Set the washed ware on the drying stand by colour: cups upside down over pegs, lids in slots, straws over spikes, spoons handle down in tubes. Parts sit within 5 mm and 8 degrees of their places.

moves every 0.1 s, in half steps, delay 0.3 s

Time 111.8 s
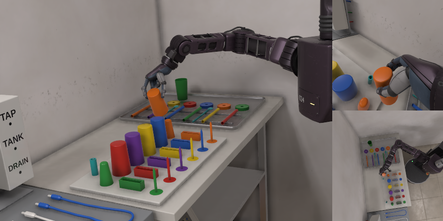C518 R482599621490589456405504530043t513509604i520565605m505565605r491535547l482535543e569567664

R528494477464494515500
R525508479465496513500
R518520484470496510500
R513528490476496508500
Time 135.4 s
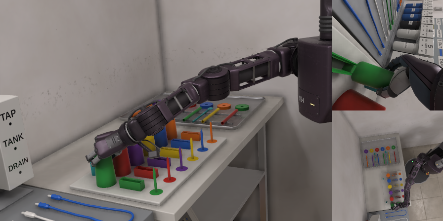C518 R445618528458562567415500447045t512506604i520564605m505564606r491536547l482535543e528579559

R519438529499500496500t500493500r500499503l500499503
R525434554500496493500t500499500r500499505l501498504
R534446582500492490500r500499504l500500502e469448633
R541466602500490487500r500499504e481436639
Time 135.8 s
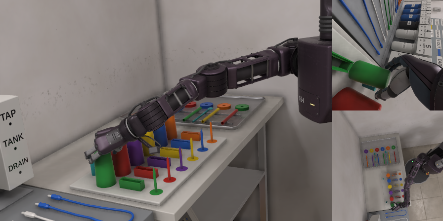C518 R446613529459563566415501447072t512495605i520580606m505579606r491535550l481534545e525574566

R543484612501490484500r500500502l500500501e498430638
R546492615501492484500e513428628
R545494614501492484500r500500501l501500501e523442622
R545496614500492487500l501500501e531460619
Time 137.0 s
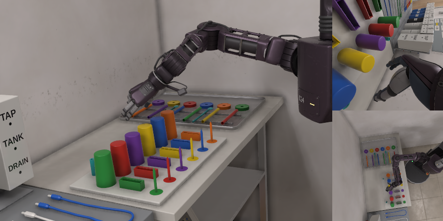C518 R469602591461570560428517433073t512496605i520582605m505582606r491534556l482533550e538555639

R545496611500494503500
R544498609499494506500
R543502612499494506500
R543506612499496508500
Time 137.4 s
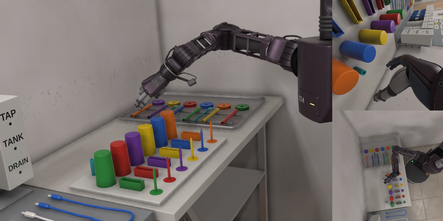C518 R477601610459570558430517430073t512496605i520582605m505582606r491534556l482532550e551559653

R544506609500496510500
R544508609498496511500
R545512611498496511500e602558514
R543516612498496514500
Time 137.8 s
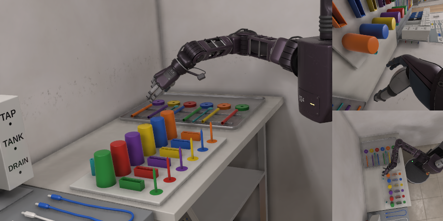C518 R485602633453569555433513427073t512496605i520582605m505582606r491534556l482532550e573569666

R541516602498496514500
R537516594500498513500
R529512573500500510500e548524494
R521510552500500507500
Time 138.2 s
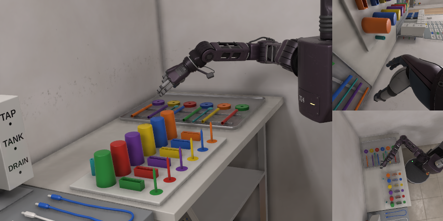C518 R494604658445565552435505425073t512496605i520582605m505582606r491534556l482532550e598582669

R509504526
hold
R499498498500500500500
hold
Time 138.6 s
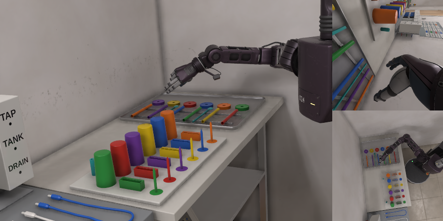C518 R499607670441562551435500424073t512496605i520582605m505582606r491534556l482532550e605585668

hold
B499504495
B498515481
B497529464
B497539452
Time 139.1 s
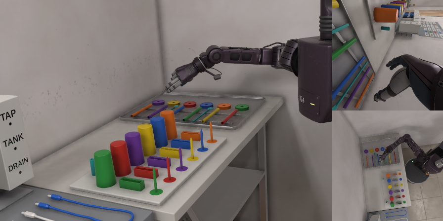C518 R500607672440562551435500424073t512496605i520582605m505582606r491534556l482532550e605586668

B497540450
B497533459
B498519475
B499509487
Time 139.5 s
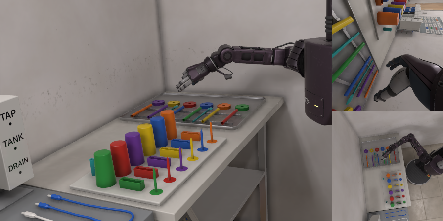C518 R514607673445562557428500431073t512496605i520582605m505582606r491534556l482532550e619586659

B496514482
B492527465
B489538452
B489540450
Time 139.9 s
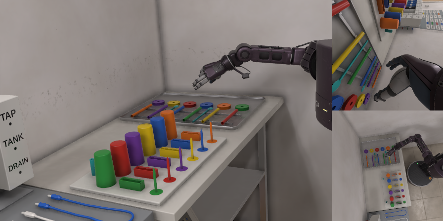C518 R529607673451562561422500438073t512496605i520582605m505582606r491534556l482532550e634585648

B491533460
B495518478
hold
R495506506
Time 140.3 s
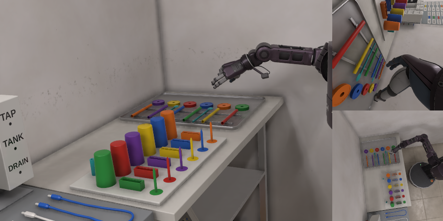C518 R550606669459561567415500448073t512496605i520582605m505582606r491534556l482532550e650586634

hold
hold
hold
hold
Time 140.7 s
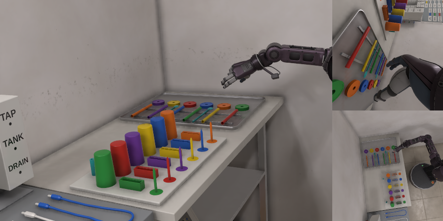C518 R556607669461562568413500451073t512496605i520582605m505582606r491534556l482532550e654585629

hold
hold
Rt500499500i498501500m500493499
Rt500497500i496504500m499473491
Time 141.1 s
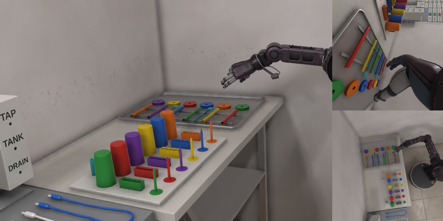C518 R556607668461562569413500451073t512496605i520582605m505582606r491534556l482532550e655585629

Rt500495499i494506499m499462477
Rt501495499i495505499m500466466
Rm503481468
hold
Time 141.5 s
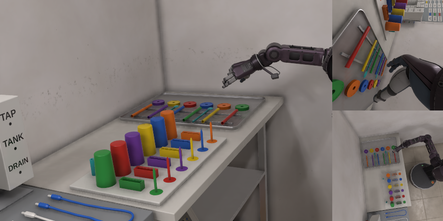C518 R556607668461562568413500451065t512493604i516587605m502555595r491534556l482532550e655585629

Rt500499500i499501500m500498492
Rm500500497
R500502500t500504501i500493502
R508516511499502498500t500505501i500495501
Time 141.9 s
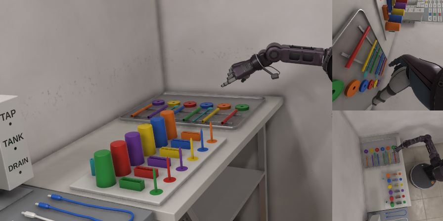C518 R556607668461562568413500451060t513490603i513589604m505537564r491534556l482532550e655585629

R519536523497504500500t500505501i500496501
R529558536496506498500t500505501i500499500r500500499
R534574542496508498500t500509502i500496501m500500498r500500498l500501498e507516492
R534580542495510496500t500502500i500504499m500500499r500501500l500501500
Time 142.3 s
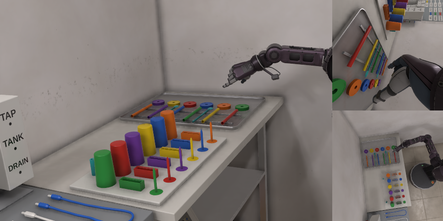C518 R558609670462562568413500452052t513494604i513581606m505537563r491534556l482532550e655586629

R531578539496510498500t500505501i499500500m500500499r500500499l500500499
R523560528496506498500t500509501i500494501m500500497r500500498l501500498
R516540518499504498500t500511501i500491501
R506520508m500500497r500500498l501501498
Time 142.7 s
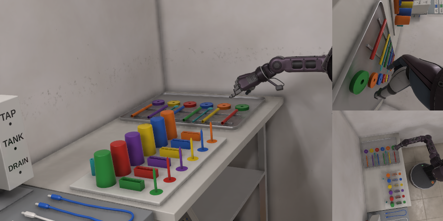C518 R565625679467565568410500457045t513500606i513579607m505537561r491534555l482533549e656588627

Ri500497500m500500497r500500498l501500498
Rt500490498i500511498m500500504r500500503l500499503
Rt500495499i500506499m500500504r500500502l500499502
Rt500491499i500508499m500500504r500500503l500500503
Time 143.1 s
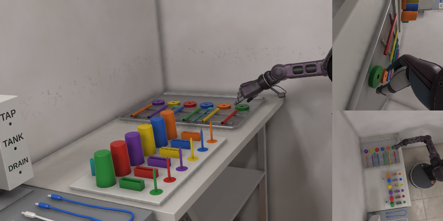C518 R567631682469566568409500459030t513511607i513570608m505537557r492534552l482534547e656589627

Rt500492499i500505499m500500502
hold
R498500497i500503499
hold
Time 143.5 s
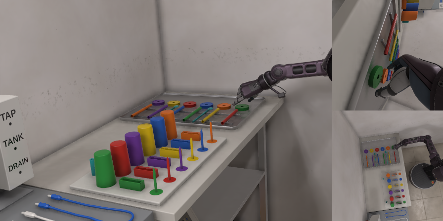C518 R567631682469566568409500459043t513502605i513579607m505537562r492533555l482533549e656589627

hold
R498500497t500501500i500503499
R498510497t500505500i500500499
R499520498499502498500i500500499
R499524498t500504500i500502499
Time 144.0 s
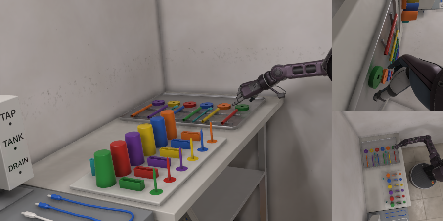C518 R567631682469566568409500459049t513497605i513580606m505537563r492533556l482533550e656589627

R498520497t500504500
R499514496t500504500i500503498
Ri500508498
Rt499504500
